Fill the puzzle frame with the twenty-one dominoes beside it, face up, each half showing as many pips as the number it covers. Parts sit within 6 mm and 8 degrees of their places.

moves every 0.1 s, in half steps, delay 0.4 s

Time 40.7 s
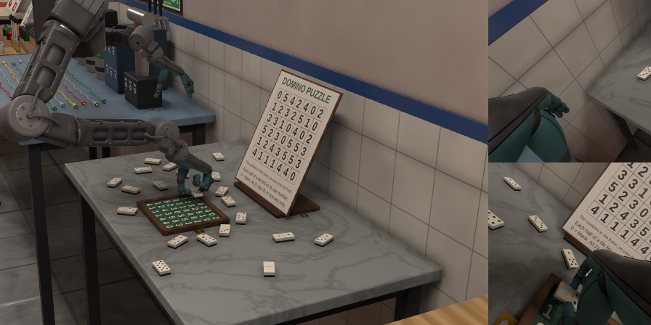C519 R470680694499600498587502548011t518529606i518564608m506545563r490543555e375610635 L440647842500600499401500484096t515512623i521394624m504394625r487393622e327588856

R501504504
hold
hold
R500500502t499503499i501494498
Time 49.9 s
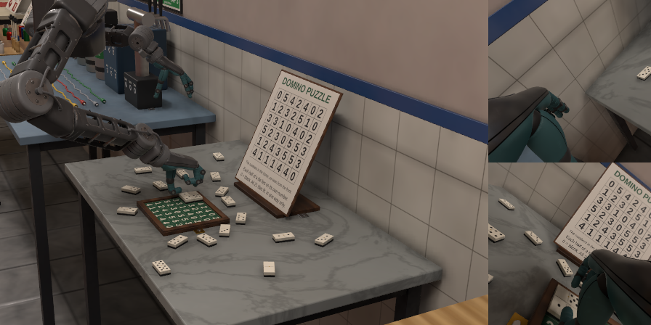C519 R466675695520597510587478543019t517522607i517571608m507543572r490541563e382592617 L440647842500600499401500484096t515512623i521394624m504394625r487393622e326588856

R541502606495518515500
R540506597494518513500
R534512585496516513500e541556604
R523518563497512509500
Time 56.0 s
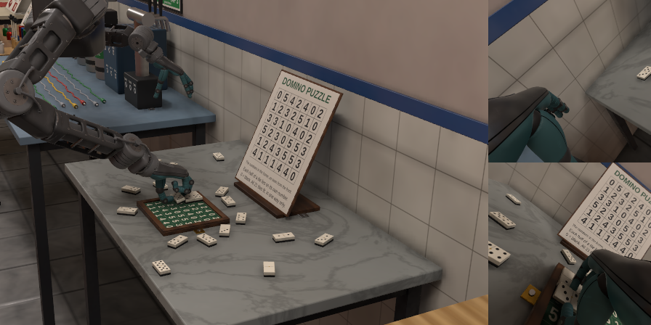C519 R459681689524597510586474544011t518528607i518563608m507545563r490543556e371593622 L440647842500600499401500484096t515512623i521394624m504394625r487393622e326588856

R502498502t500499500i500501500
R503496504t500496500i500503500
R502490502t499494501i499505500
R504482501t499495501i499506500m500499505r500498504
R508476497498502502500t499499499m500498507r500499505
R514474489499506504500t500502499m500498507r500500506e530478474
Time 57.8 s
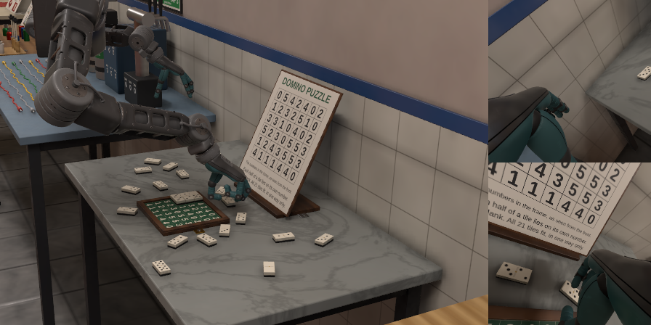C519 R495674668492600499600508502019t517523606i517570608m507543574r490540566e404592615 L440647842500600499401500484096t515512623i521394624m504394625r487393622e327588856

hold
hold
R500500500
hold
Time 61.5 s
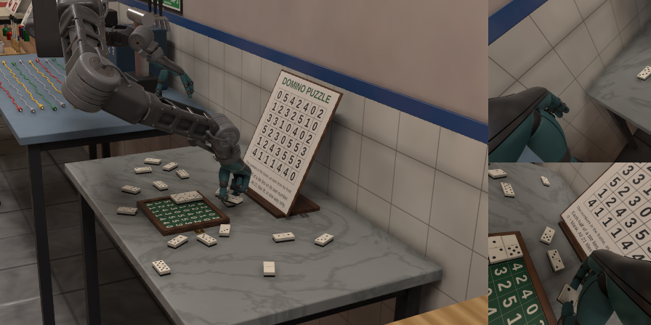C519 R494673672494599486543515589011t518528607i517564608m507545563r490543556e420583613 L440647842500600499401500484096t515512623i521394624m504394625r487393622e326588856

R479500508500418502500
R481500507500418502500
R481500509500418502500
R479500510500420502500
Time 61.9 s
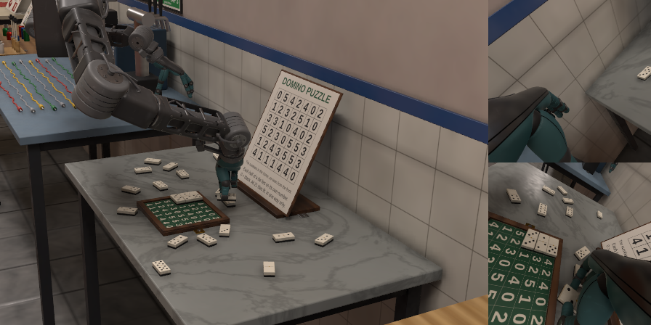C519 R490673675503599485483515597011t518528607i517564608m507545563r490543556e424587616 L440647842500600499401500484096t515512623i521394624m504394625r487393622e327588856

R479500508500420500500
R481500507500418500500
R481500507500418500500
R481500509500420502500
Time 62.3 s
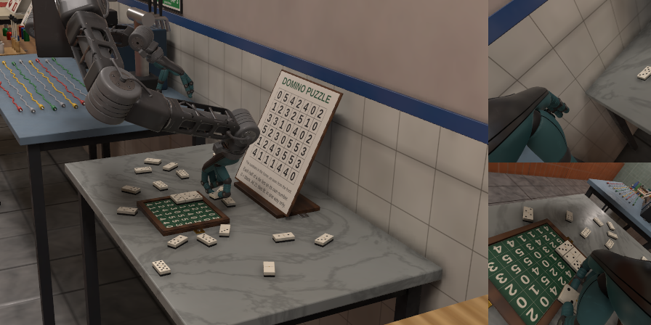C519 R486673677511599490429515569011t518528607i517564608m507545563r490543556e430592621 L440647842500600499401500484096t515512623i521394624m504394625r487393622e327588856

R481502509498422502500
R483506507500426500500
R485510507500436500500
R489514504500454500500
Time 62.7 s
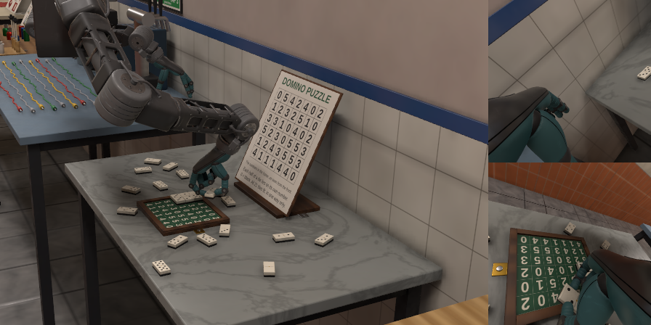C519 R481673679515599498402515515011t518528607i517564608m507545563r490543556e434594625 L440647842500600499401500484096t515512623i521394624m504394625r487393622e327588856

R492516503500470500500
R496512503500484500500
hold
hold
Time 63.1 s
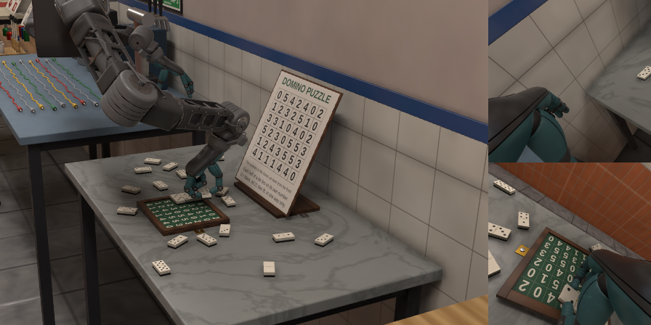C519 R478675681514599506408515465011t518528607i517564608m507545563r490543556e437595628 L440647842500600499401500484096t515512623i521394624m504394625r487393622e327588856

hold
R496506503504496497500
R491514506509490496500
R493516505508492497500
R498514502
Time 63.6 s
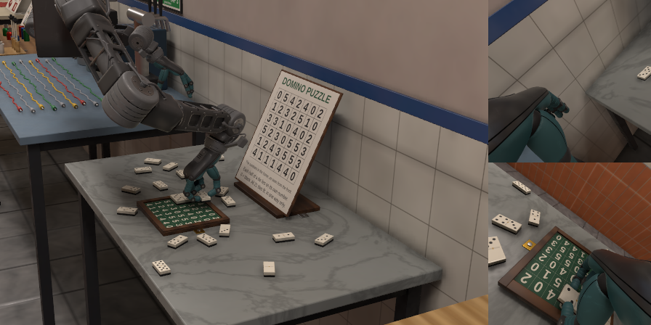C519 R477677681514599507412515455011t518528607i517564608m507545563r490543556e438596629 L440647842500600499401500484096t515512623i521394624m504394625r487393622e327588856

R499510506
R498508511
R497510507
R500512502
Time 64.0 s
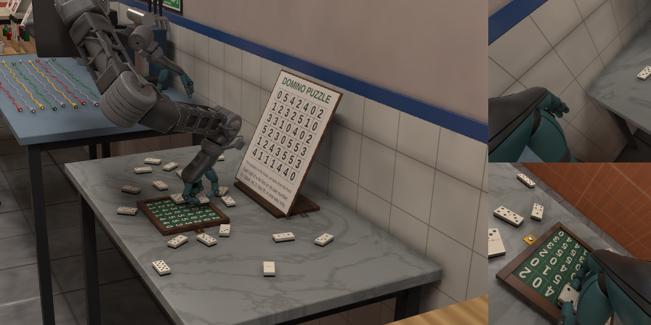C519 R476679683515598512415519452011t518528607i517564608m507545563r490543556e437596628 L440647842500600499401500484096t515512623i521394624m504394625r487393622e327588856

R500508502
R503504504
hold
hold
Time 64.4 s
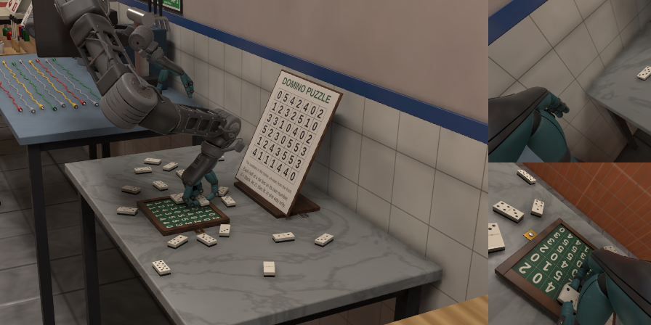C519 R476681684516598512415519452011t518528607i517564608m507545563r490543556e437597629 L440647842500600499401500484096t515512623i521394624m504394625r487393622e327588856

R500500502t499504498i501494497
Rt499501499i500498499
R500498502t500499500i500501500
R500496502t500496501i500503500
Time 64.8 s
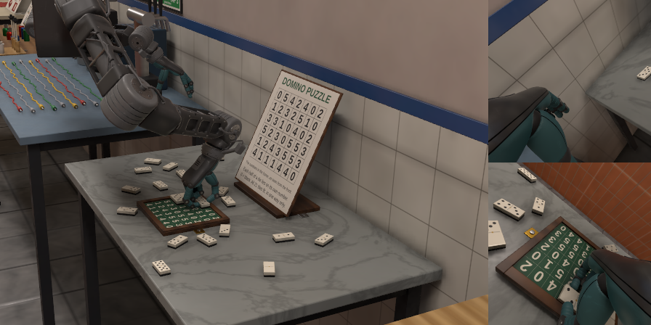C519 R476682684515598512415519452011t518528607i518564608m507545563r490543556e437598630 L440647842500600499401500484096t515512623i521394624m504394625r487393622e327588856

R500490500t500494501i500505500
R500482500t500496500
R494474503500498500500m500499505r500498504
R485470509498494502500t499500499m500499506r500499505
R465472519497488505500i499501500m500500506r500499505
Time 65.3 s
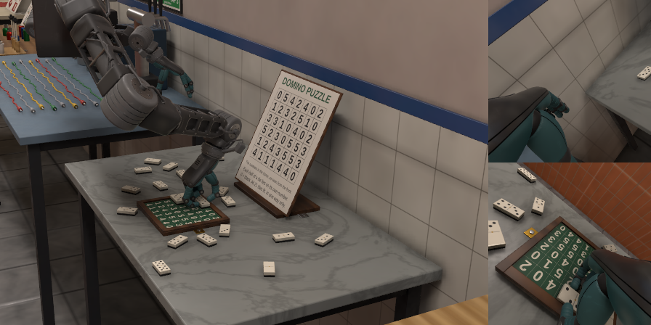C519 R476681684515598512415519452015t518526607i517567608m507545563r490543556e437597629 L440647842500600499401500484096t515512623i521394624m504394625r487393622e326588856

R442478531497482505500m500500506r500499505
R420488543495476505500m500500505r500499505
R406494551493474507500r500499504e514514520
R400498556491472508500e532508529
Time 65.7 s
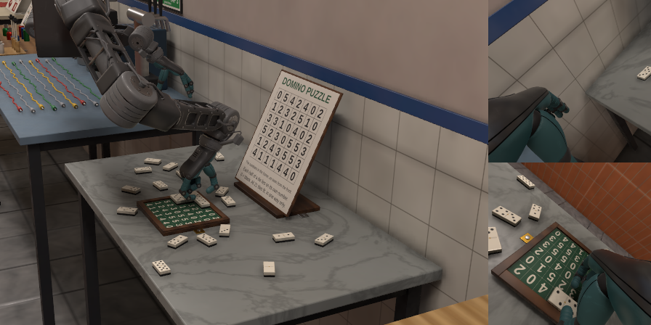C519 R474676685514598512416518449018t517523606i517570608m507543568r490542560e437596628 L440647842500600499401500484096t515512623i521394624m504394625r487393622e326588856

R404498554491470506500e546504541
R402500554491470508500e555506555
R402502552491470508500e561508570
R409508549493472505500m500500501e559510579
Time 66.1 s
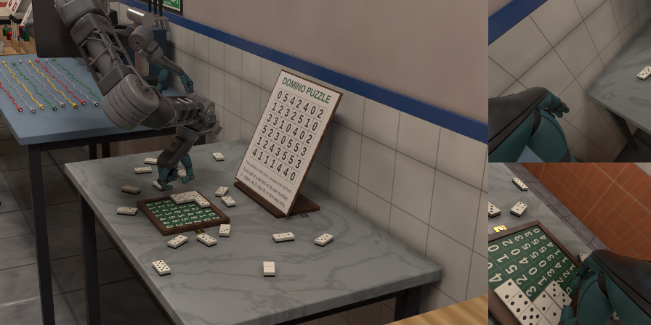C519 R455673695508599510426512434019t517523606i517571608m507544573r490541565e438598630 L440647842500600499401500484096t515512623i521394624m504394625r487393622e327588856

R422514542493476505500e543518580
R442520531495484505500e526518568
R461522519496490503500e517510552
R481522507e509506529
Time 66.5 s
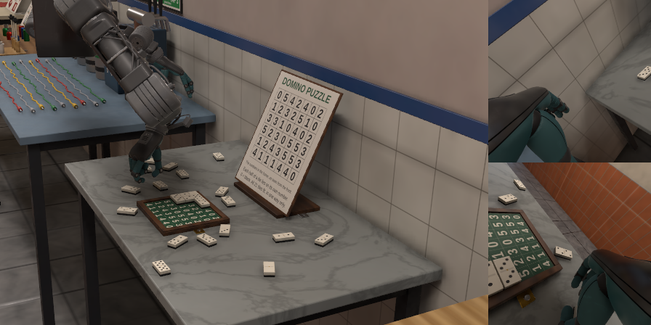C519 R434674707503600504443505418019t517523606i517571608m507544574r490541566e449599642 L440647842500600499401500484096t515512623i521394624m504394625r487393622e327588856

R496520501
R500512500
R500504500
R500500500500498500500
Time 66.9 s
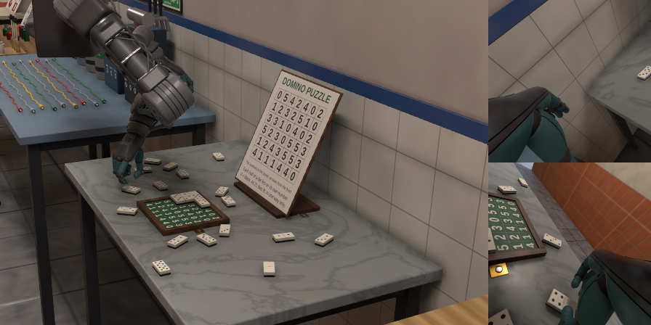C519 R422678713501600500453500412019t517523606i517571608m507544574r490541566e456602656 L440647842500600499401500484096t515512623i521394624m504394625r487393622e327588856

hold
R500500500
R502506498
R502514498500498500500
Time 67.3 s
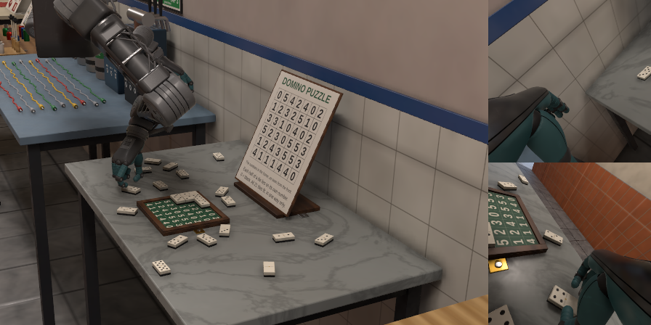C519 R422680713500600500453500412019t517523606i517571608m507544574r490541566e457603658 L440647842500600499401500484096t515512623i521394624m504394625r487393622e327588856

R502520498
R500522498500498500500
R500514500
hold
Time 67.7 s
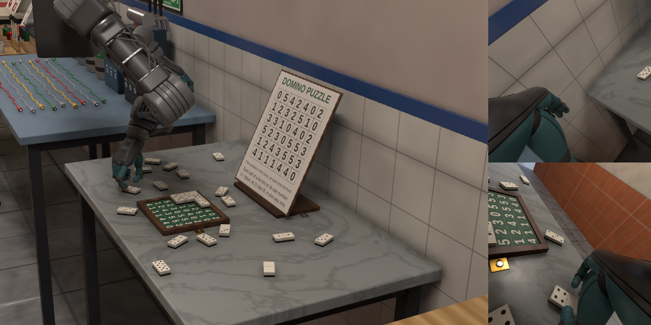C519 R423681713500600500454500411019t517523606i517571608m507544574r490541566e457603658 L440647842500600499401500484096t515512623i521394624m504394625r487393622e326588856

hold
hold
Rt501506500i501494499
Rt501512500i502488500
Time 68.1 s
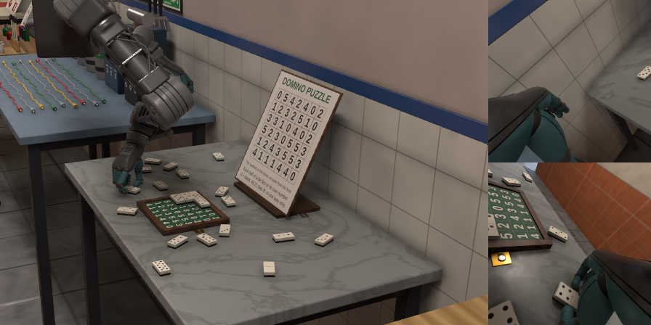C519 R423685712500600500455500411019t517523606i517571608m507544574r490541566e456604659 L440647842500600499401500484096t515512623i521394624m504394625r487393622e327588856

Ri501489500
Rt500504500i500500499
Rt499498498i500498497m500500499
Rt500500497i501495496m500500497r500500497
Rt500502498i501493497
R500494500i501495498m500500497r500500497
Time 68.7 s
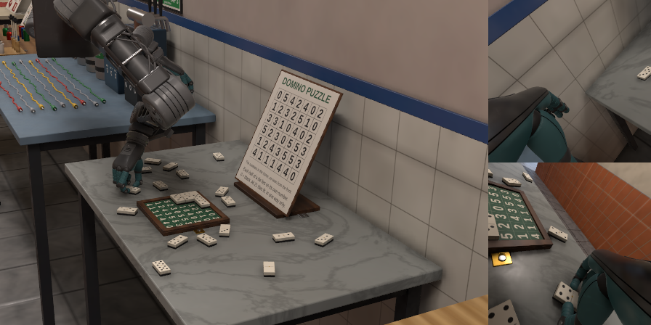C519 R423684712500600500455500411010t518529607i518565609m507544574r490541566e456604659 L440647842500600499401500484096t515512623i521394624m504394625r487393622e326588856

R500486500t501506498i501494498m500500497r500500497
R504470497500506500500m500500497
R507456495500514500500i501493498m500500497r500500497
R516454489500530500500t500505498m500500497r500501497
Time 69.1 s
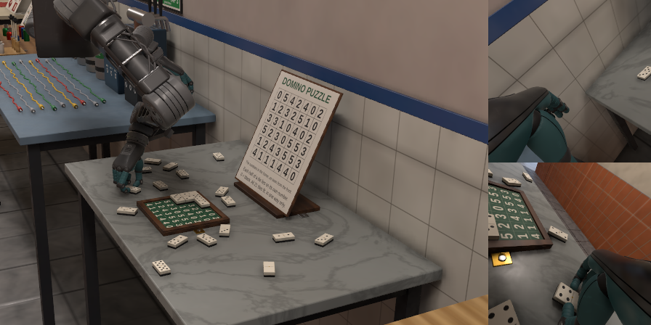C519 R423685712500600500455500411011t517528606i518564607m507544572r490541563e456604659 L440647842500600499401500484096t515512623i521394624m504394625r487393622e326588856

R525464483500548500500
R536480475498566500500m500500497r500501498
R541492470500578502500
R543498468500582500500m500501497r500501498
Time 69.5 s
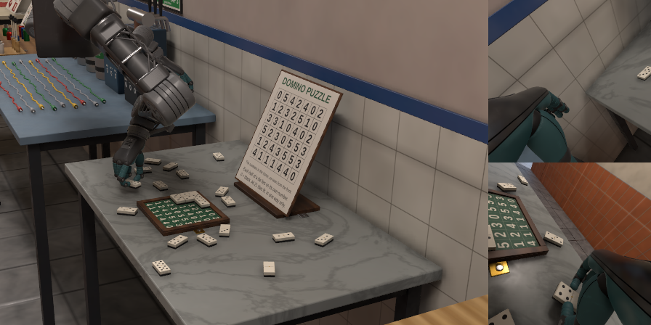C519 R423679712500600500450500413010t518528606i518564608m507544568r490541560e457602656 L440647842500600499401500484096t515512623i521394624m504394625r487393622e326588856

R543500468500582500500
R545500470500582500500
R545500470500582500500
R545500470500582498500
